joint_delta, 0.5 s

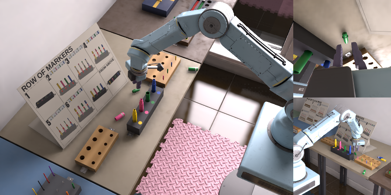R joints 10 60 19 79 -33 50 -57, 681 16 51, 4 6 -100, 84 -54 0, 22. Torso joints 519. Base. Camera 219 863 1207, 27 -55 -79, -89 -45 0

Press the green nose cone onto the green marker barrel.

R507519505501499479486500 B500500500
